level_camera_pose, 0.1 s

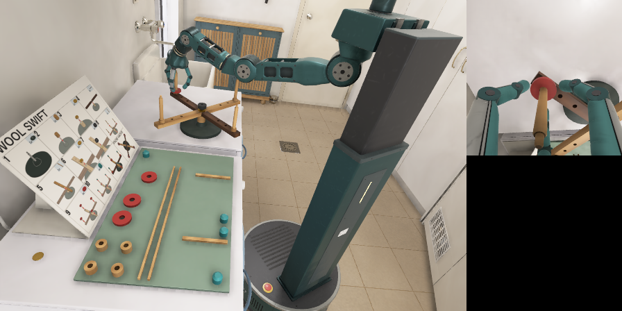R -204 496 1184, -5 100 1, 77 4 -64, 58, tips 0 -37 153, 32 19 152, -32 19 153. Base. Camera 621, 7 58 81, 99 -12 0
R449624546495600501577504436058t500500500i500500500m500500500 B500500500

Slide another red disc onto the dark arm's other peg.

R449612546495600501577504436056t500501500m501499500
